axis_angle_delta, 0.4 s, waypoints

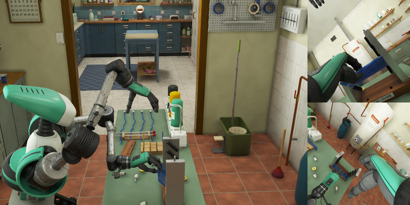R 484 -115 453, 0 0 -100, 100 0 0, 96, tips 15 -12 123, 21 106 124, 4 106 125, -13 107 122, -28 104 102. L 562 -105 134, 79 -17 -59, -58 14 -81, 1, tips 15 -38 124, 23 -54 125, 6 -54 125, -10 -43 56, -22 -42 51. Base. Camera 252 -1363 984, 21 91 -37, 97 -23 -1

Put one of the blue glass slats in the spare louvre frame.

right position: 0.0 0.0 0.0
left position: 1.8 -0.3 -1.8; rotation: -0.43 -0.90 0.08 0.1; gripper: 0.0; thumb: 0.2 -1.7 -0.7; index: -0.2 0.9 -0.4; middle: 0.0 0.9 -0.4; ring: 0.0 0.0 0.0; little: 0.1 0.0 0.1
base: 0.0 0.0 0.0
